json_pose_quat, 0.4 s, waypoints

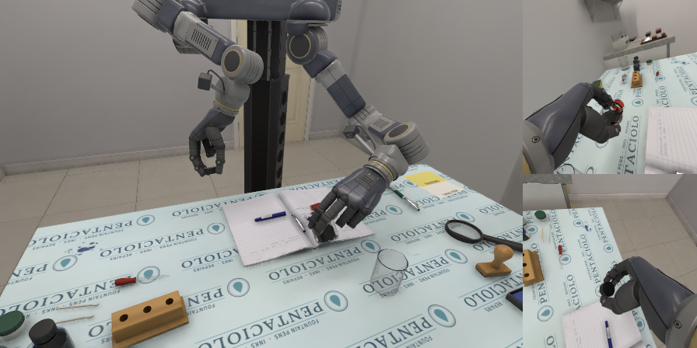R 498 127 180, 27 30 -91, 2 -95 -31, 24, tips 15 27 124, 24 66 126, 6 65 125, -10 43 56, -22 42 51. L 519 396 132, 25 -41 -88, -91 21 -35, 38, tips 15 -21 124, 23 -73 125, 6 -75 125, -10 -43 56, -22 -42 51. Camera 967 453 483, -80 -34 -49, -40 91 2
{"right": {"position": [0.498, 0.127, 0.180], "rotation": [0.156, -0.978, 0.012, -0.137], "gripper": 0.024, "thumb": [0.015, 0.027, 0.124], "index": [0.024, 0.066, 0.126], "middle": [0.006, 0.065, 0.125], "ring": [-0.010, 0.043, 0.056], "little": [-0.022, 0.042, 0.051]}, "left": {"position": [0.519, 0.396, 0.132], "rotation": [0.025, 0.581, -0.776, 0.245], "gripper": 0.038, "thumb": [0.015, -0.021, 0.124], "index": [0.023, -0.073, 0.125], "middle": [0.006, -0.075, 0.125], "ring": [-0.010, -0.043, 0.056], "little": [-0.022, -0.042, 0.051]}}

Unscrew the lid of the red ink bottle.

{"right": {"gripper": 0.008, "thumb": [0.016, 0.036, 0.122], "index": [0.023, 0.061, 0.125], "middle": [0.006, 0.060, 0.124], "little": [-0.021, 0.042, 0.051]}, "left": {"position": [0.518, 0.490, 0.132], "rotation": [-0.052, 0.627, -0.738, 0.245], "gripper": 0.023, "thumb": [0.015, -0.050, 0.115], "index": [0.022, -0.059, 0.122], "middle": [0.005, -0.057, 0.120], "ring": [-0.011, -0.043, 0.056]}}
